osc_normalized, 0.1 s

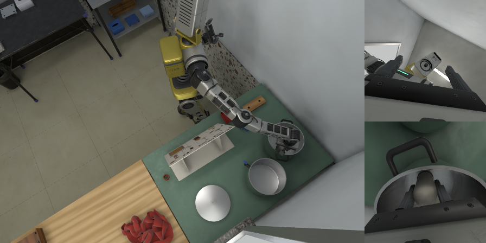R 452 -595 82, 0 0 -100, -83 56 0, 47. L 219 149 366, 10 -46 88, -10 87 47, 110. Base. Camera -82 -913 1525, -1 40 -92, 97 -20 -10

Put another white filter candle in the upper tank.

[0.000, 0.000, 0.000, 0.000, 0.000, -0.335, 0.33, 0.000, 0.000, 0.000, 0.000, 0.000, 0.000, -1.00, 0.000, 0.000, 0.000]
